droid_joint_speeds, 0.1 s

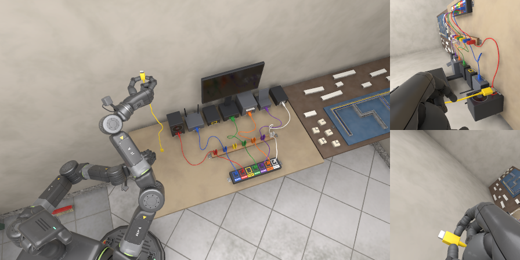R joints 128 15 -69 57 28 -76 138, 668 -156 720, 95 32 -1, 32 -95 1, 5, tips 18 32 106, 18 60 108, 7 45 63, -10 43 56, -22 42 51. L joints 76 2 -66 99 17 -80 -13, 549 -116 231, 81 25 -53, -29 96 0, 29, tips 15 -17 124, 15 -77 125, 6 -43 74, -10 -40 66, -21 -39 60. Torso joints 250. Base. Camera 122 -552 1461, 45 17 -88, 29 -96 -4

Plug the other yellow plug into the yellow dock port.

[0.33, -0.44, 0.07, -1.03, 0.14, 0.34, -0.43, 1.00, 0.005, 0.015, -0.006, 0.005, -0.015, -0.005, 0.000, 0.000, 0.000, 0.000, 0.000, 0.000, 0.000, 0.000, 0.000, 0.55, -0.44, -0.56, -0.73, 0.21, 0.27, 0.55, 0.70, 0.000, 0.000, 0.000, 0.000, 0.000, 0.000, 0.000, 0.000, 0.000, 0.000, 0.000, 0.000, 0.000, 0.000, 0.000, 0.003, 0.000, 0.000, 0.00]
